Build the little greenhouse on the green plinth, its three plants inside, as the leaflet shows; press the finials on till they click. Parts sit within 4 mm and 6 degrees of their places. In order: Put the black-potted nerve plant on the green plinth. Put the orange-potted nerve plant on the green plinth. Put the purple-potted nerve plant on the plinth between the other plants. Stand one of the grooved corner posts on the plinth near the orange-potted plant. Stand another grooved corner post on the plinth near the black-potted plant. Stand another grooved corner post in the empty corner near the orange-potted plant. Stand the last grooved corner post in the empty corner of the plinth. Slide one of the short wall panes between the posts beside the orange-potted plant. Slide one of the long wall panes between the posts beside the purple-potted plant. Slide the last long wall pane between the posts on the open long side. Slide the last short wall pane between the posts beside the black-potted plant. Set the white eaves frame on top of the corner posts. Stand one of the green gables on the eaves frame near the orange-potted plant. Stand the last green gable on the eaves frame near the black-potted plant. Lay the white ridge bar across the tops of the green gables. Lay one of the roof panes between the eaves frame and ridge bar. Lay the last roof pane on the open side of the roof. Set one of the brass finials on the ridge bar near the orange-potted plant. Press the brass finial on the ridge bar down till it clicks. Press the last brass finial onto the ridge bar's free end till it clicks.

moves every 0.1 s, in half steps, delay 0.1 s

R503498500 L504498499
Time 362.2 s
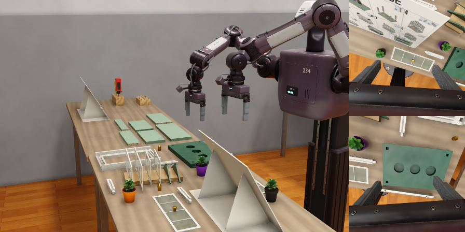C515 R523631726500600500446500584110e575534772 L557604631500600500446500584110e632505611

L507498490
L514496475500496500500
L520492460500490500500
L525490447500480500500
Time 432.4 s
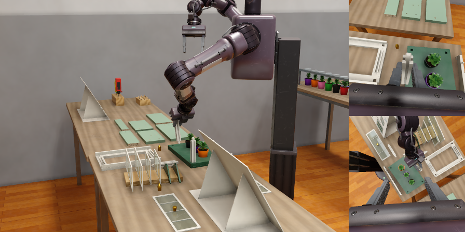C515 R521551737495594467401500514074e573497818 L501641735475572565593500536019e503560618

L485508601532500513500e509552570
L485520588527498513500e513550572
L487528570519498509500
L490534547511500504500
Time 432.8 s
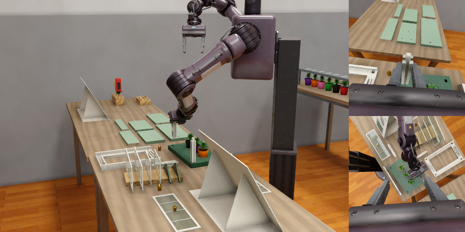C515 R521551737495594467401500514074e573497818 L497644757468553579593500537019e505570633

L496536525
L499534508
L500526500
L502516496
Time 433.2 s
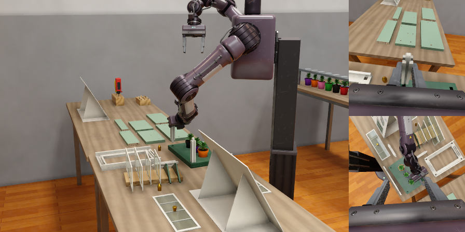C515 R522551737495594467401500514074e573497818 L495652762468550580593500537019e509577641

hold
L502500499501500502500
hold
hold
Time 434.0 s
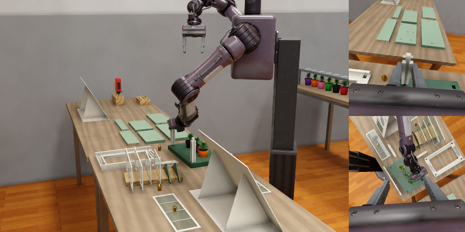C515 R521551737495594466401500514074e573497818 L496654762467550580593501537019e510578642

L503508498
L503508498
L500508497
L500510497e500500510
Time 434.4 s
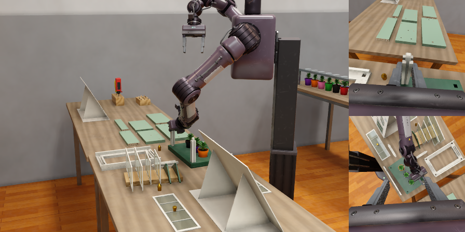C515 R521551737495594466401500514074e573497818 L496656762467550580593501537019e511579642

L500508497
L502506499
hold
hold
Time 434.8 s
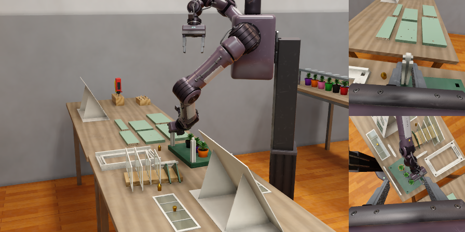C515 R522551737495594466401500514074e573497818 L496658762467550580593501537019e511580644

L500502497500500500515
hold
hold
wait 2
L502498499
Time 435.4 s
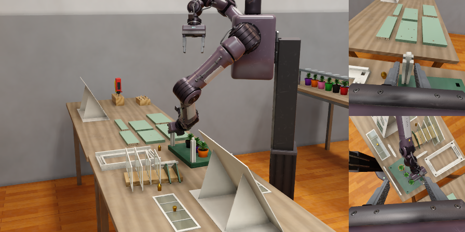C515 R521551737495594466401500514074e573497818 L495658762467550580593500537034e511580644

L505496496
L508490484
L513482473
L514476465
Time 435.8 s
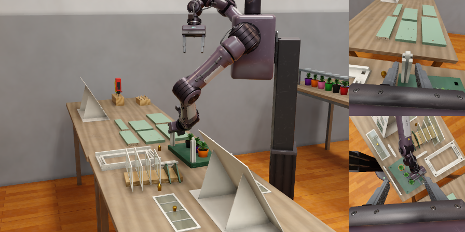C515 R522551738495594466401500514074e573497818 L497657760467550580593501537034e511579642

L520472460498500501500
L534466462493500498500
L546460468485500493500e482470469
L553466471476502491500e480468480
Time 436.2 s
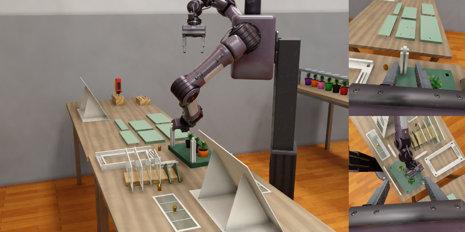C515 R521551737495594466401500514074e573497818 L503650752468553578593501537034e509576633

L559478466470502487503e485474483
L558486457468500487500
L555494450466502488500
L552502442465502486500
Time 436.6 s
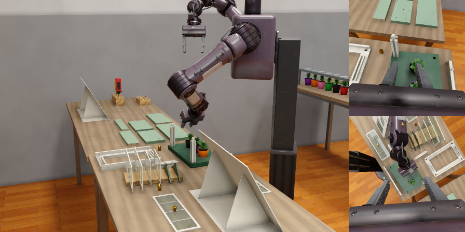C515 R521551737495594466401500514074e573497818 L515646744474572564593501536037e506571629

L550508436465502486500e503504498
L546512434465500486500e504510502
L540514433466500488500e507514510
L539516431466502488500e507516517
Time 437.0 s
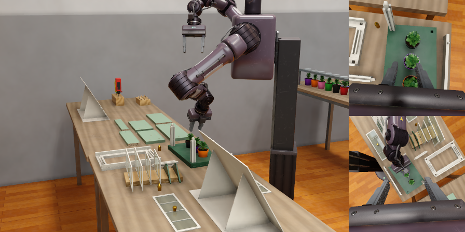C515 R521551737495594466401500514074e573497818 L525647730483588544594501535037e507571627

L538518430465502486500e507518522
L537520428465500486500e504516529
L534522428465500486500e501510534
L532524429465500486500e491496542
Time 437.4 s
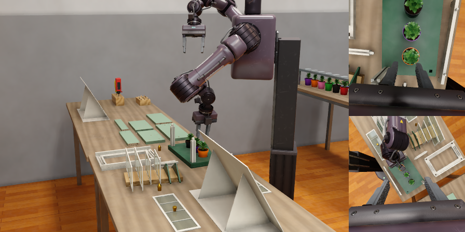C515 R521551737495594466401500514074e573497818 L533651715492598520594500534037e508575631

L531526427463500487500e477480547
L529528429463502487500e477474549
L526530431466502488500e480474547
L525534437467500489500e484480546
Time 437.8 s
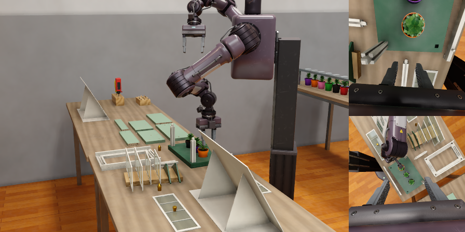C515 R521551737495594467401500514074e573497818 L539657700502600494595500532037e505572640

L522540442471500491500e489484546
L515544457481500494500e493488535
L509546471490500497500e498494521
L507538482e500498513
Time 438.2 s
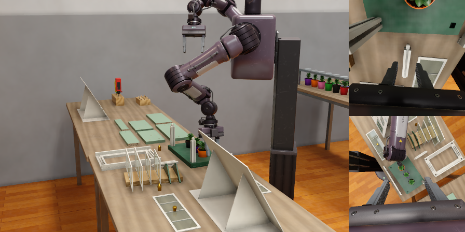C515 R521551737495594466401500514074e573497818 L543668688507597476595501532037e503568650

L504526489e499498508
L502512493
L500504497
hold
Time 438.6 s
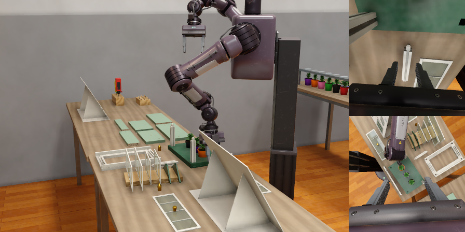C515 R521551737495594466401500514074e573497818 L543672687508597475595501532037e503568651

hold
L502512496
L504526492499500498500
L506528491
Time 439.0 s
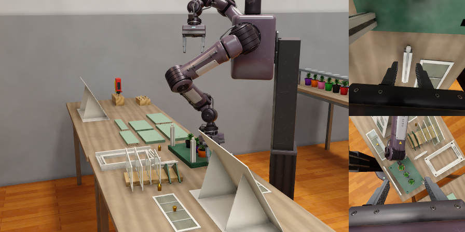C515 R521551737495594466401500514074e573497818 L543675686508596475595500532037e504569651

L504526492
L502524493
L504522492
L504520492
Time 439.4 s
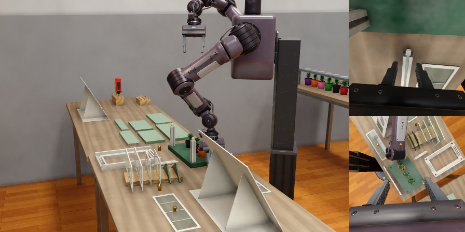C515 R521551737495594466401500514074e573497818 L544680685508596475595500532037e505571651

L502516493
L502508496
hold
hold
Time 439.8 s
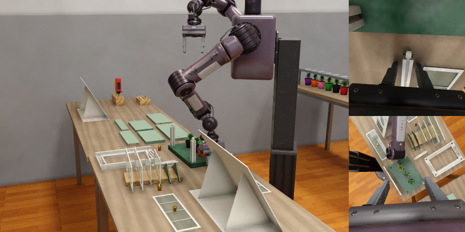C515 R521551737495594466401500514074e573497818 L544683684508596475595500532037e506573651

L502498499500500500463
hold
hold
hold
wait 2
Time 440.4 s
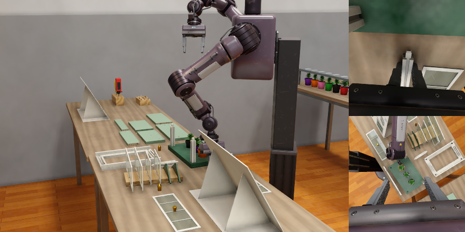C515 R521551737495594466401500514074e573497818 L544683684508596475595500532019e506573651

L502494499
L502482499
L499470498503500500500
L498462501504500502500e483476490
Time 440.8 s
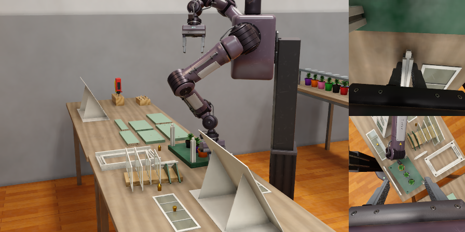C515 R521551737495594466401500514074e573497818 L544679685508597476595500532019e505571649

L495460506511500504500e481472484
L491466512519500506500
L489468516527498510500
L487470520533498511500
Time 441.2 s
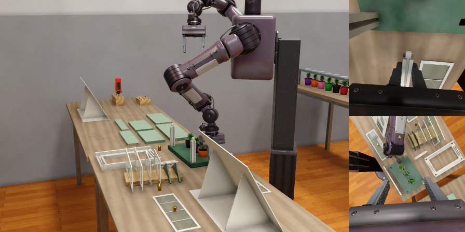C515 R521551738495594466401500514074e573497818 L542671687503599489595500533019e501566643

L485472523536500511500
L485472526534500512500
L487470527534498512500e509484424
L486470528536498511500e524494408
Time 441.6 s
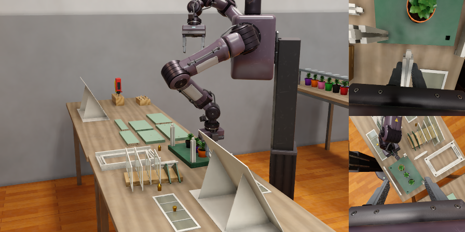C515 R521551737495594466401500514074e573497818 L539666693496599512594500533019e500561632

L487470527537500513500e532496409
L489470528535500514500e535500422
L490470530535498514500e538506434
L494470532537498513500e541514445
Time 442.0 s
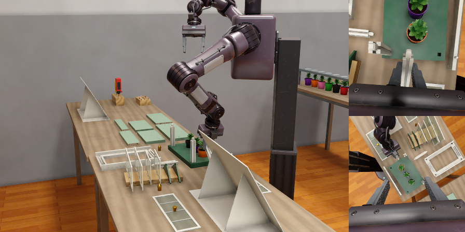C515 R521551737495594466401500514074e573497818 L536659699487592538594500534019e506561614

L498470534537500513500e545524457
L504470532535500514500e548532464
L513472530535498514500e553538471
L520476527535498514500e558544477
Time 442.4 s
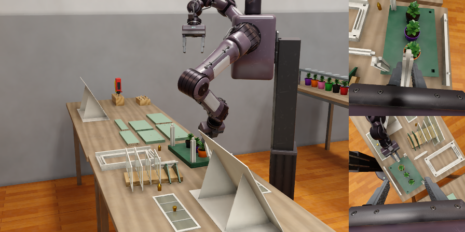C515 R521551737495594466401500514074e573497818 L535653706478577560594500535019e515565603

L528480524535500514500e559544482
L533484521536500515500e556544488
L535486517536498515500e547540500
L535488514535498514500
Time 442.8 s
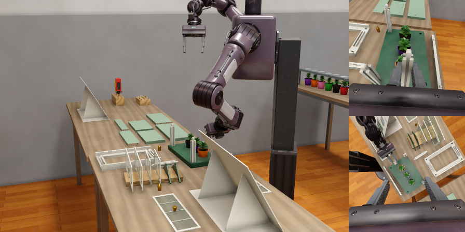C515 R522551737495594467401500514074e573497818 L542648712469553579593500536019e530577599

L537492513534500512500
L537496510532500513500
L543498511526498511500
L551504512516500505500
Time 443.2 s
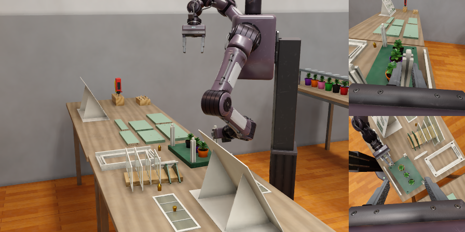C515 R521551737495594467401500514074e572497818 L548647714465532588593501537019e536583602

L545512514508500501500
L530518513
L514520509
L505522504
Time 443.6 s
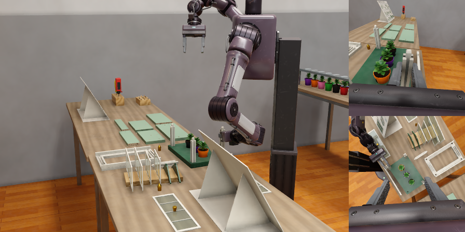C515 R522551737495594467401500514074e572497818 L556650717464526590593500537019e543590607

L503516500
hold
hold
hold
L502504496
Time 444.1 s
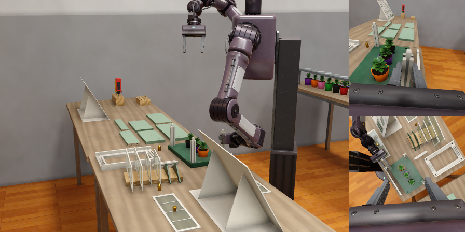C515 R521551737495594467401500514074e572497818 L557653717464526590593499537019e544591609

L502508496
L500508497e498504507
L502508499e496504508
L502510499
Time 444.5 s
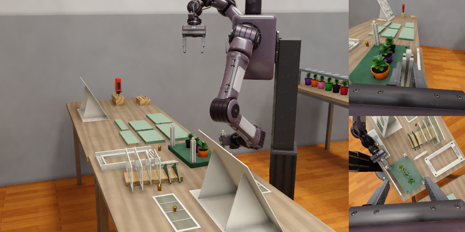C515 R521551737495594467401500514074e572497818 L557654717464526590593499537019e544591609

L502510499
L502508499
L502508499
L502510499
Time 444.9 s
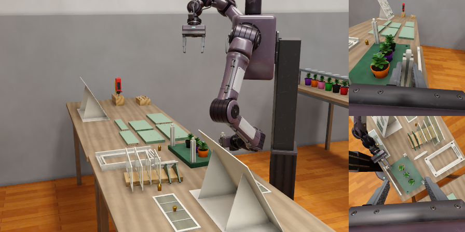C515 R521551737495594467401500514074e572497818 L557657717464526590593499537019e545592610

L502508499
L502504499
hold
hold
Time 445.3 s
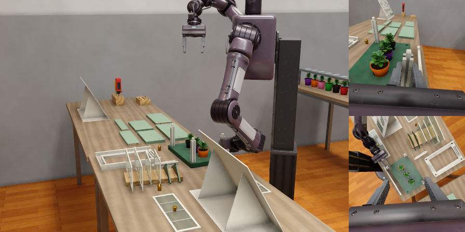C515 R521551737495594467401500514074e572497818 L557658717464526590593500537019e545593611

L502502499498500501515
hold
hold
hold
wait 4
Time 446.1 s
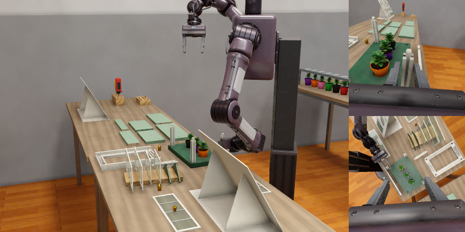C515 R521551737495594467401500514074e572497818 L557658717464526590593500537034e545593611

hold
hold
R500506493500500500490 L504496492
R492516486500498500500 L509492478
R485534479503492500481 L515490467
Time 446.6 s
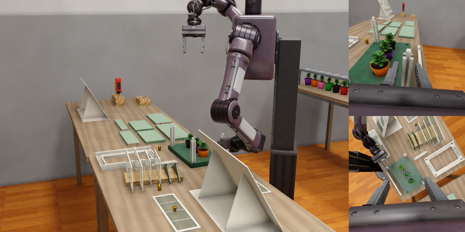C515 R521552737495594466401500514074e572497818 L557658716464526590593500537034e545593610

R479554475506484501500 L518488460e515484467
R481564477507476500477 L516480461e514480462
R485562479510470500500 L513468470
R487562482511466502500 L508448484
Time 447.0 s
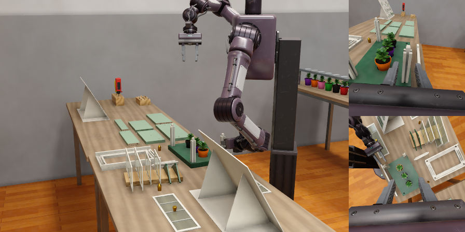C515 R517563732500595470400500502046e562497814 L560655708464527589593500537034e548589604

R487562485510464503500 L502428499
R489562488510464503500 L500418507e494468465
R489562488510466503500 L500416510e499468466
R489560488511466504500 L499422508e494474475
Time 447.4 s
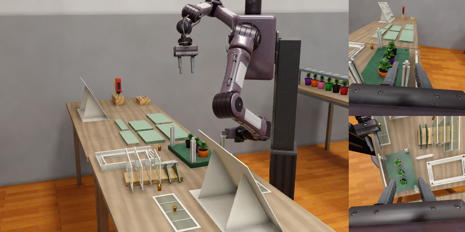C515 R513579728506598479404500472046e547497804 L560638707464527589593500537034e546581595

R490560487511464504500e456502458 L499436506
R490562487509464506500e458504454 L501452504
R489562488509466506500 L501466504
R487562490508466507500 L501480502
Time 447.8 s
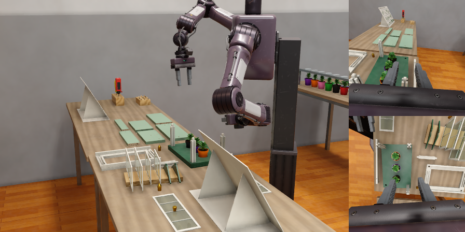C515 R510593726508599489415501447046e538499794 L560625709464527589593500537034e545578592

R487562490508466507500 L501492502
R489562488506464508500
R489562488507464510500
R489562488507466510500e471518454
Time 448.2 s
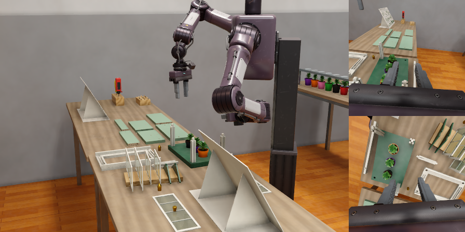C515 R507606723505600496430500428046e531502787 L560624709464527589593500537034e544577591

R489560488506466508500e474518455
R490562487504464509500
R490562487504464512500 L503498500
R490562487504466512500
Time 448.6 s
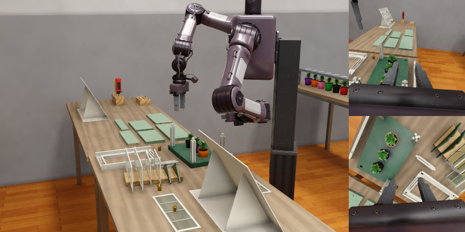C515 R504620720499600501453501412046e525507776 L560624709464526590593500537034e545577591

R489562486503466510500
R489560486503464510500 L504500502
R489560486503464510500e487554482
R491562484501466512500e490574500
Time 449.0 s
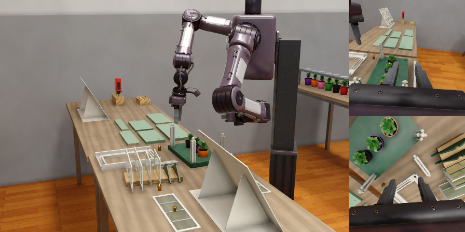C515 R501636716489599503482501402046e520518768 L560623708464526590593500537034e545577591

R491562484498466511500e495574506
R491560484498464511500e498564501 Le499502498
R491560482498464511500e501562502
R492560479498466511500e504564499
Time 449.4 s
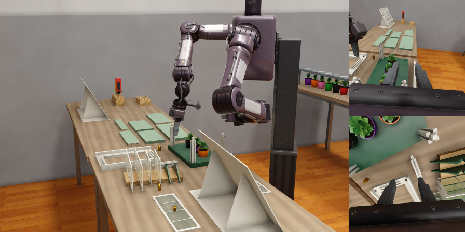C515 R498649713482598499506500400046e520530768 L560624709464526590593500537034e545578591

R495566479497468510500e510572503
R493564480498474507500e515576507
R492558486499484506500e519574506
R493548490498492504500e516558498
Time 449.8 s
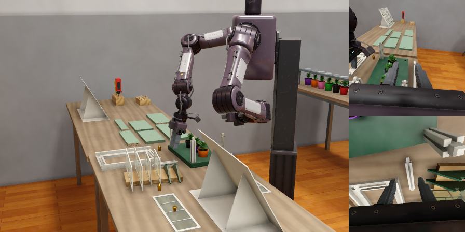C515 R496665707476597493530500405046e523550769 L560624708464526590593500537034e545577591

R496536495e510534493
R498520497e504516492
Re501506494
hold
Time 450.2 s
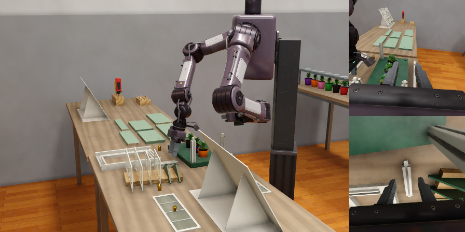C515 R495672706475597492532500405046e524554767 L560623709464526590593500537034e545577591

R503498500
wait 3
L502500503
hold
hold
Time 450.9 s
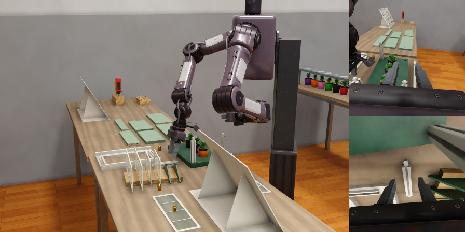C515 R495672706475597492532500405046e524554767 L560624709464526590593500537034e545577591

hold
R500512500
R498524497e510528493
R498528497e515538497
R496526501e511530494
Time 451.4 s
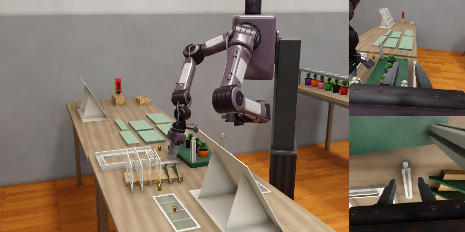C515 R494675706476597492532500405046e525557767 L560624709464526590593500537034e545577592

R496526501
R496522498
R497518500
R497516500
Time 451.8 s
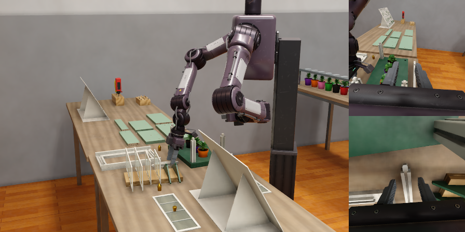C515 R493681705476597492532500405046e527562765 L560624709464526590593500537034e545578591

hold
hold
hold
R501498502501500502460
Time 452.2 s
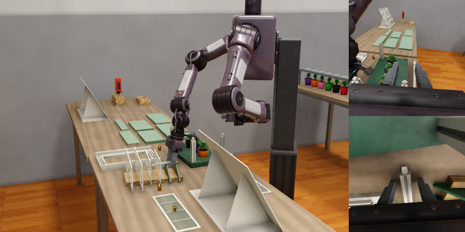C515 R492683705475597492532500405046e528564763 L560624709464526590593500537034e545578591

R501498502501498502460
R503500500500498500460
hold
hold
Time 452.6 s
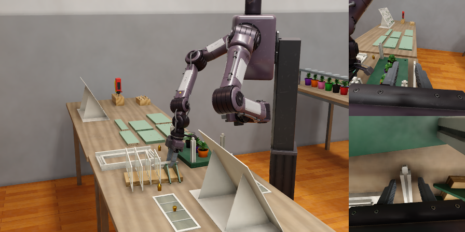C515 R492683705475597492533501406039e527564763 L560624709464526590593500537034e545578591

R501498502498502501468
hold
R502498503500500500500
R503492500
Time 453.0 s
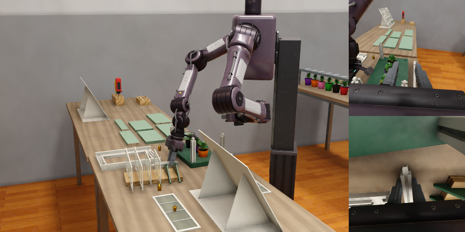C515 R492683705475597492533500405019e528564763 L560624709464526590593500537034e545578591

R503480500
R502468503
R504458505500502500500
R506450508502508496500
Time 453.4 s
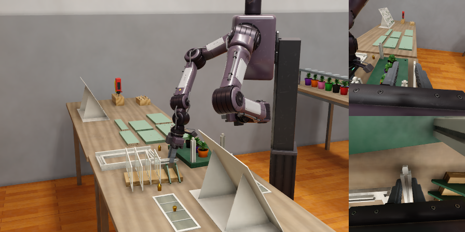C515 R492678705475597492533501405019e527562765 L560624709464526590593500537034e545578591

R511446514503518490500
R514448519503526488500
R515456521502530486500
R517464520503532483500
